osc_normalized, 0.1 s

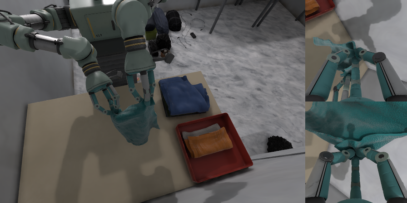R 655 -30 382, 86 22 -45, 49 -12 87, 4, tips 0 -12 144, 9 3 144, -8 3 143. L 689 87 480, 74 1 -68, 68 3 74, 1, tips 0 8 148, 4 -8 147, -7 -6 148. Base. Camera 890 29 897, -41 16 -90, 27 96 5

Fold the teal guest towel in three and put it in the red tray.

[-0.041, 0.040, -0.022, 0.034, 0.023, 0.014, 0.76, 0.000, 0.000, 0.000, 0.000, 0.000, 0.000, 0.000, 0.000, 0.000, -0.038, 0.003, 0.007, -0.012, 0.047, 0.009, 0.45, 0.000, 0.000, 0.000, 0.000, 0.000, 0.000, 0.000, 0.000, 0.000, 0.000, 0.000, 0.000]
